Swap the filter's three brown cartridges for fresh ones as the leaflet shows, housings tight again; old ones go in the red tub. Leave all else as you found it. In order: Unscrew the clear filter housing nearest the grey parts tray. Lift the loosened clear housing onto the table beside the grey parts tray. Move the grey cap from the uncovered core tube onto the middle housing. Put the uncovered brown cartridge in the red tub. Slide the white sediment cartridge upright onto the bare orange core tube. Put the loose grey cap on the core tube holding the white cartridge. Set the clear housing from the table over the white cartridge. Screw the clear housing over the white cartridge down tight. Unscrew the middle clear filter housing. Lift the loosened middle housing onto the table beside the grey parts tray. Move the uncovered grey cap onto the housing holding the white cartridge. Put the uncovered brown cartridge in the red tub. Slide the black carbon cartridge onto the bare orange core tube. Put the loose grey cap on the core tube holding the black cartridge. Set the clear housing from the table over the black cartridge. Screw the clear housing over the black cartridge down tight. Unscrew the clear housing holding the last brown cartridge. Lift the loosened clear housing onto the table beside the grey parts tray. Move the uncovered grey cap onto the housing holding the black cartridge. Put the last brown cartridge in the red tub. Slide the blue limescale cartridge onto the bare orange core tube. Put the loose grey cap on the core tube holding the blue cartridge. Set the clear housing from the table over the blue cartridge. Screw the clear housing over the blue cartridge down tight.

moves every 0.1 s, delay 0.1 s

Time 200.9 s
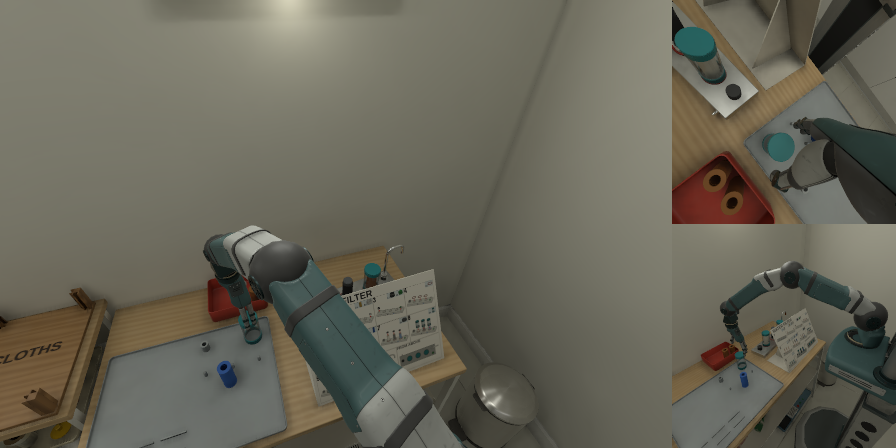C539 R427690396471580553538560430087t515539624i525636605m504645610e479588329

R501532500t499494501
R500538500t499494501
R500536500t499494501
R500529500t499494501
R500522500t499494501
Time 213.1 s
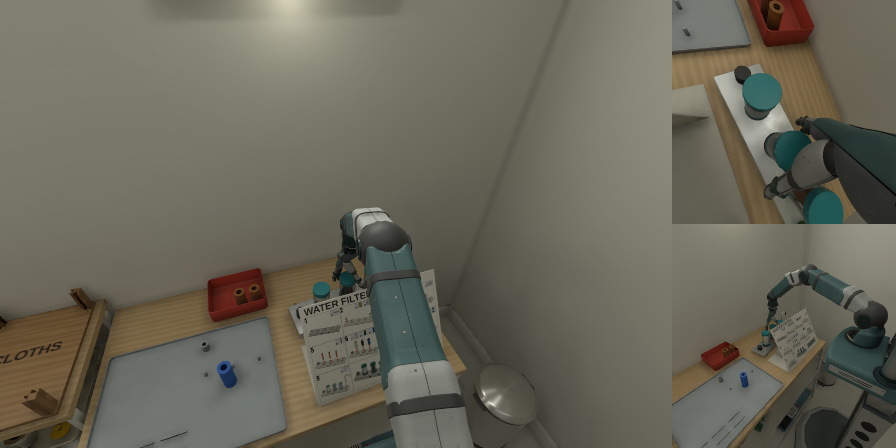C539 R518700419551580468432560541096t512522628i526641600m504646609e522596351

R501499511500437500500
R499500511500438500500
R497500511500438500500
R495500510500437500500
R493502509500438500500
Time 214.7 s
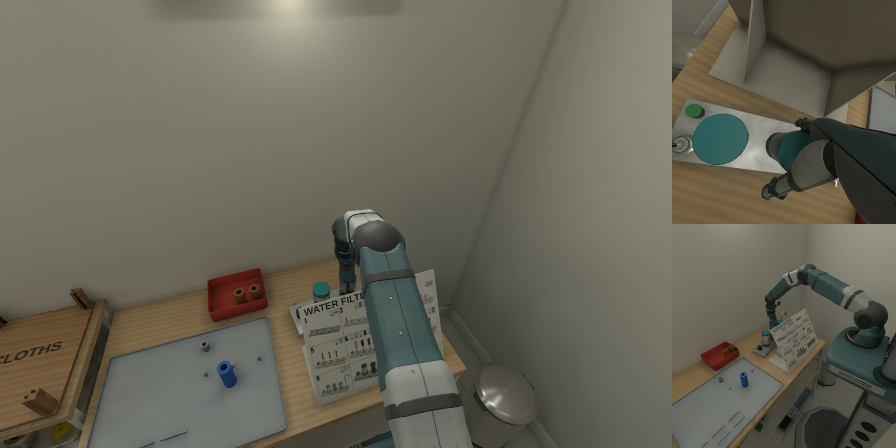C539 R512702431504580560495560420096t516519628i525639602m504640614e519594350

Rt500518498i499493506m500495503
Rt501518498i499493506m500496502
Rt501514497i500494504m500497501
Rt501509498i500496503m500497501
Rt501503499i500496503m500497501
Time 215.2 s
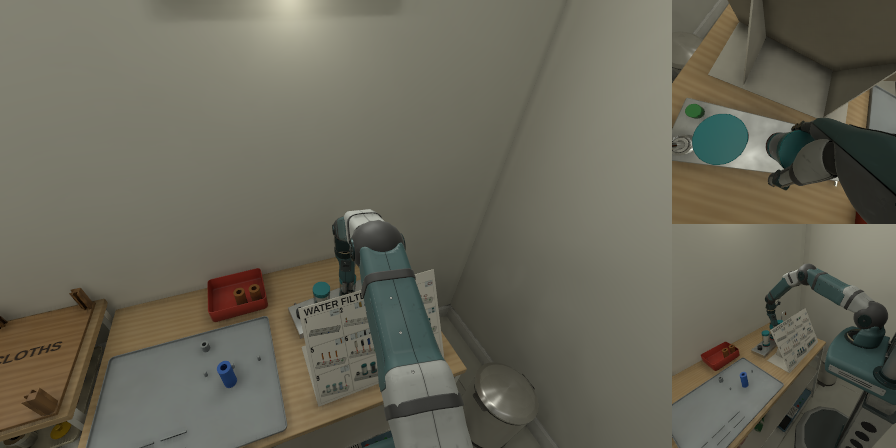C539 R512702431504580560495560420076t515539626i523628612m504632619e519594350

Rt501502499m500497501
Rt501503499i500496503m500497501
Rt502509497i499494504m500496502
Rt503514494m500495502
R500500501500502500500t503516494
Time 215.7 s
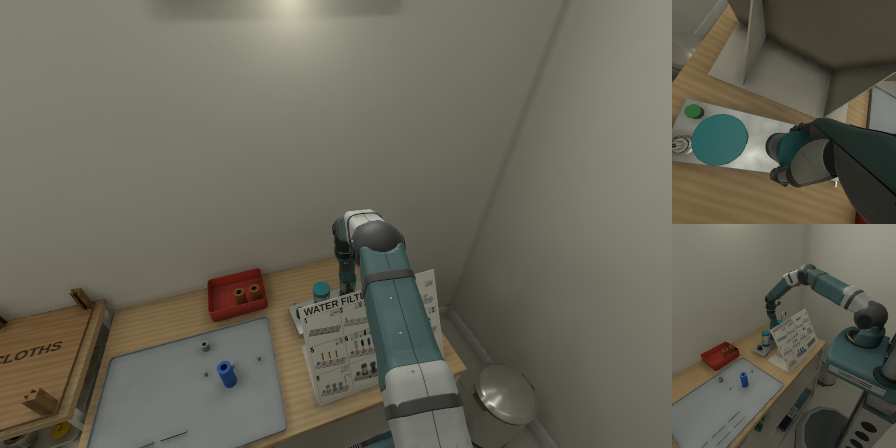C539 R512702431504580560495560420069t516543625i523625614m504629620e519594350

R503500500500517500500t503514495i500496503m500495502
R507500499501534500500
R509500496501549500500t501513495m500494503
R510500494501557500500
R509500492500561500500
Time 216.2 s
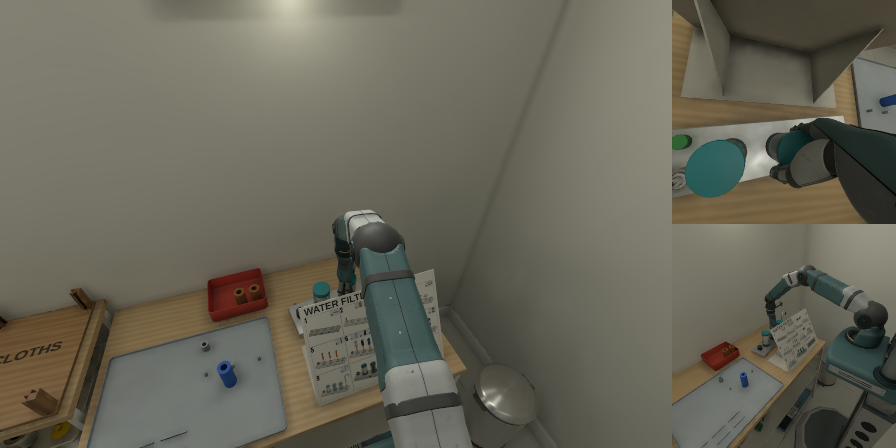C539 R515702430533580550456560433068t518544624i524626614m504629619e519596351

R508500491500562500500
R505501489500562500500
R503500489501562500500
R500500489501562500500
R498501489500562500500
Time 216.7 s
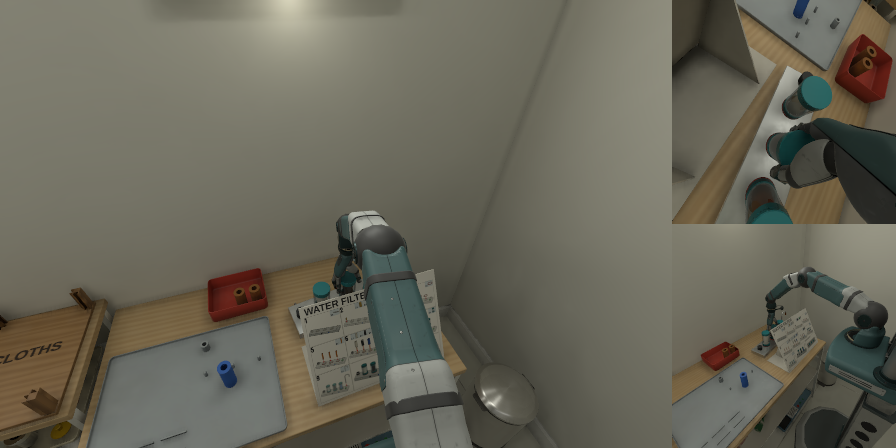C539 R519702422560580493421560508069t518544624i524626614m504629619e521597351

R495501490500562500500
R494501491500562500500
R492501493500563500500
R491500495499563500500
R490500498499563500500
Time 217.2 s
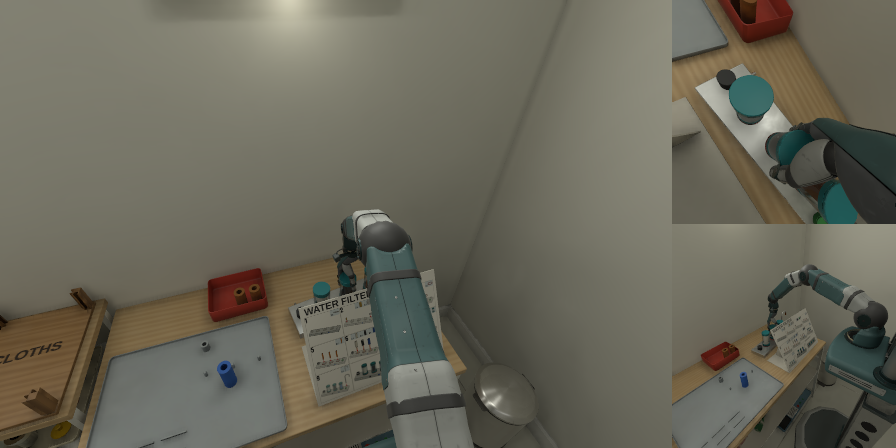C539 R514702415522580445471560575069t518544624i525626614m505628620e523594351

R490501500499562500500
R490500503500562500500
R491500505500562500500
R493500507499563500500
R494500509499563500500
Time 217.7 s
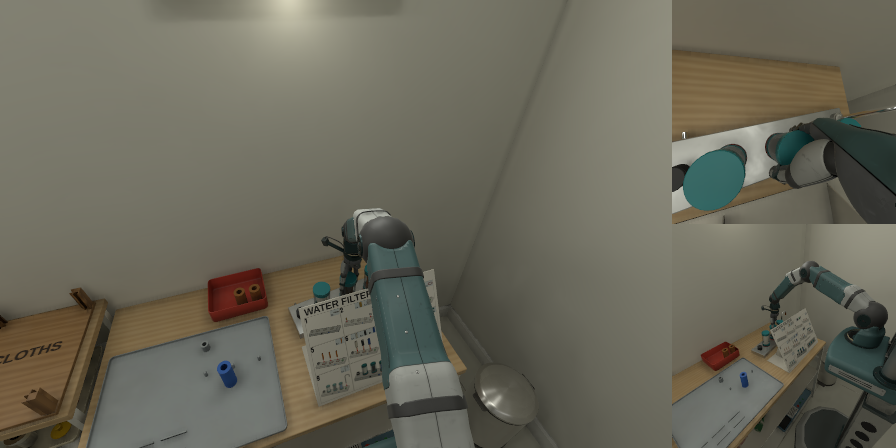C539 R505703417460580456553560561069t519543624i524625614m504628620e522591349

R496500510499562500500
R498500511500562500500
R501501511500562500500
R503501511500562500500
R506501510500562500500
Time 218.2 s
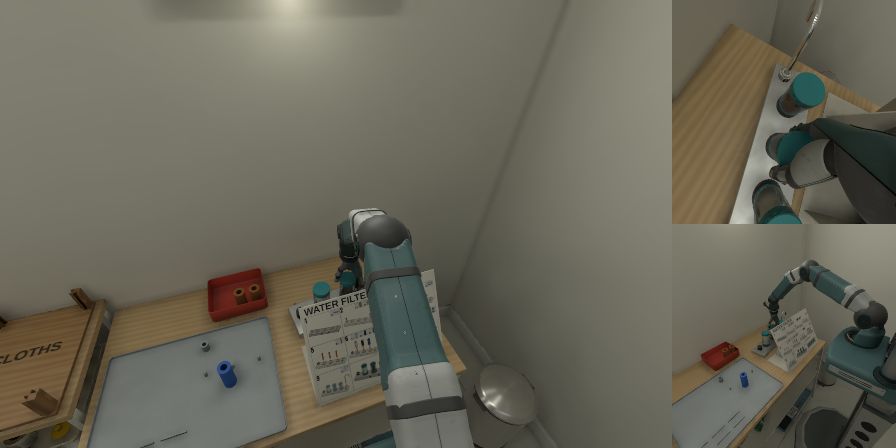C539 R503703425442580515578560481069t518543624i524625614m504628620e520591349

R508501509500561500500
R508501507500553500500
R507500505500542500500
R504500502501525500500
R502500501
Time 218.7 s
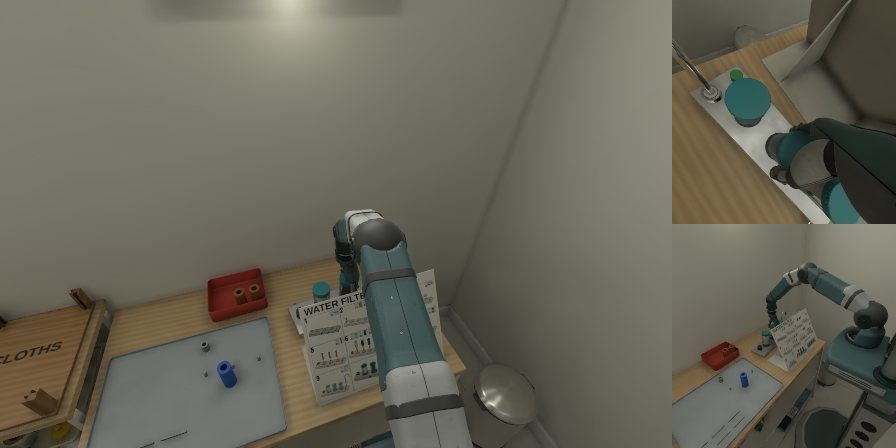C539 R508703430476580554533559427068t517543624i524625614m504628620e519593350

hold
R500500500501500500500
hold
Rt495491502i501504497m500507496
Rt494485503i502503498m500508495
Rt494483503m500508495
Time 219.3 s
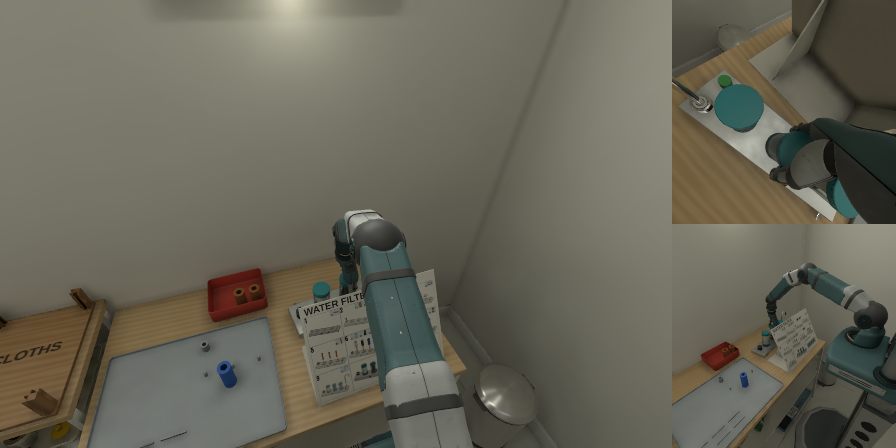C539 R508703430477580555530560426079t514536626i525627613m504633617e519593350

Rt497489502i503503498m500508495
Rt500502500i501503498
Ri500503497
R500500500t501501499i499503497m500503498
Rt500496500i499503497
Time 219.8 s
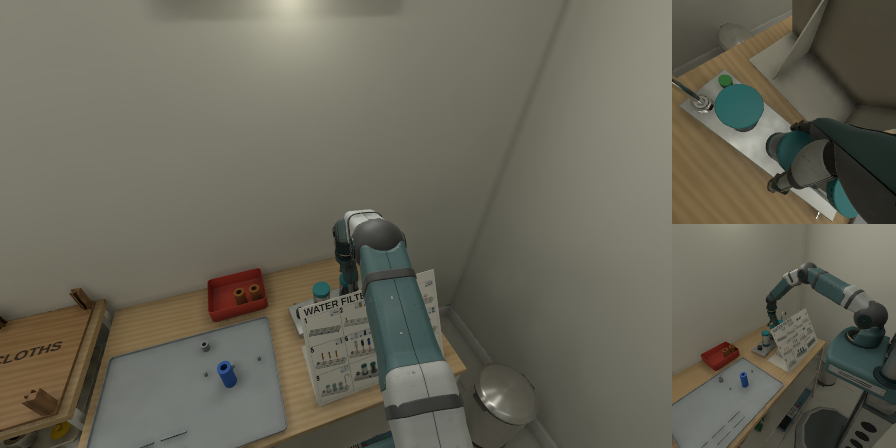C539 R508703431477580556530560426091t512531627i526631610m504642612e519593350

Rt500494500i500505495m500502498
Ri500506495m500502499
Rt500496500i500506494
Ri500504495
Rm500501500
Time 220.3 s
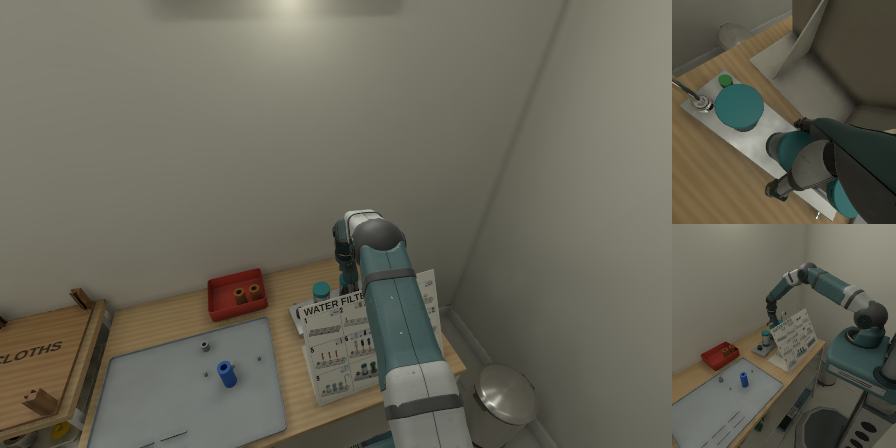C539 R508703431477580556530560426096t512524627i526639602m504645610e519593350

R500499500500497500500t499498500i500503497
R498496498500483500500t501498501i500501500
R495493495500467500500t504497501i500501500
R494493492500452500500t502498501
R494496491500443500500t498499500i500501499
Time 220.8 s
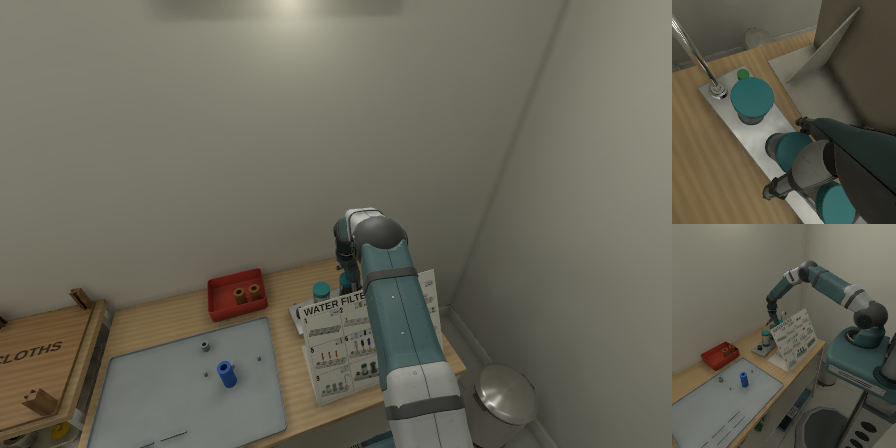C539 R505701428457580542557560444096t515520628i526642600m504646610e520590349

R495498491500439500500i501502497
R497500489500439500500t498502500
R499500488500438500500i500502497
R502500489500438500500t500502500i500503497
R504500490500438500500t500502500
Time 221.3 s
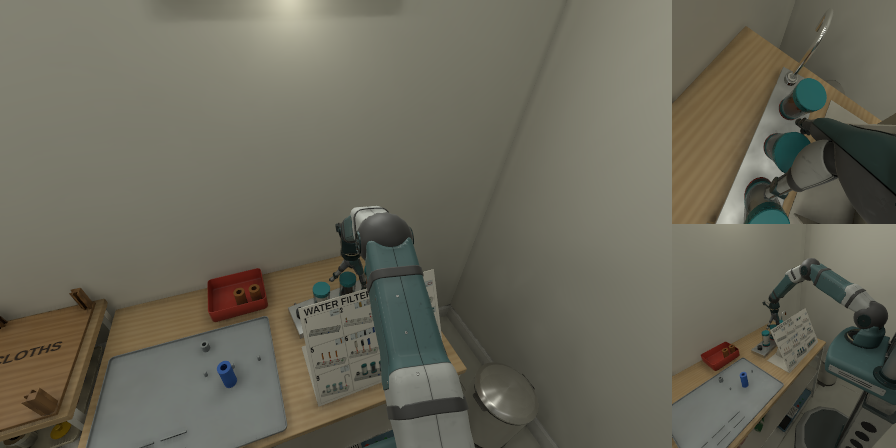C539 R504700421443580482576560525096t512522628i526642599m504646610e522589349

R506500490500438500500
R508500492500438500500
R510500494500439500500i500499501
R511500496500438500500
R511500499500438500500t500499500i500499501
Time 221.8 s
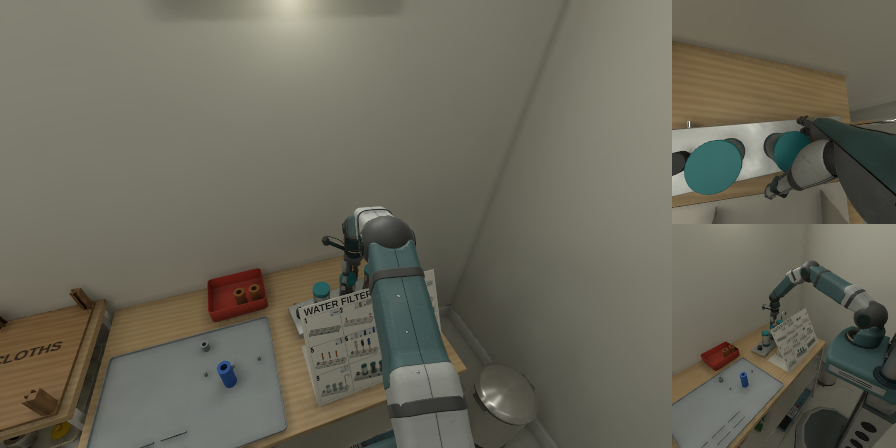C539 R510700415490580441513560579096t512523628i526643598m504646610e523592350

R511500501499438500500i500498502
R511500503499438500500i500499501
R510500506500439500500
R509500507500438500500
R506499509500438500500
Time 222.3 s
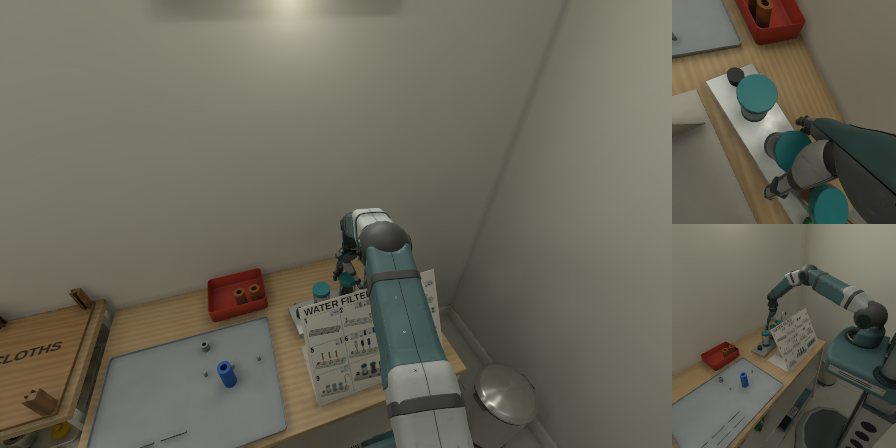C539 R517701418548580464436560547096t512522628i526642599m504646610e522596351

R504499511500438500500
R501500512500438500500
R499501511500438500500
R497501510500439500500t500499500
R495500510500439500500
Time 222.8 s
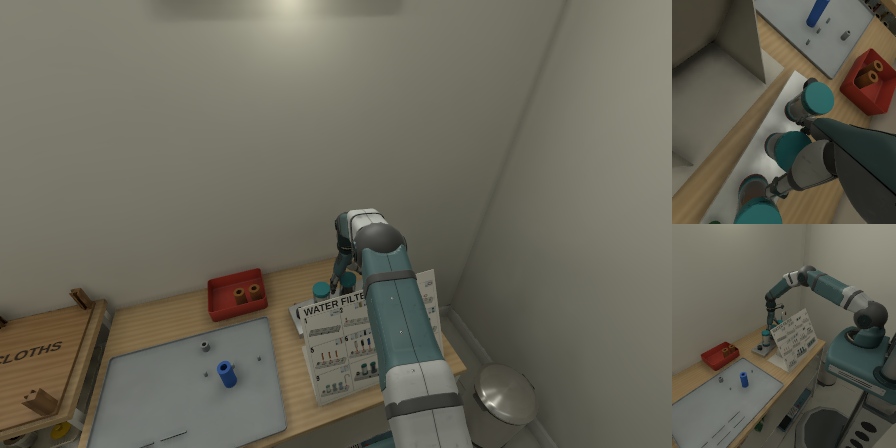C539 R518701426554580526428560465096t512522628i526642599m504646610e520596351

R493502509500438500500
R492504508500439500500
R491506505500447500500
R492505504500459500500
R495503502500476500500
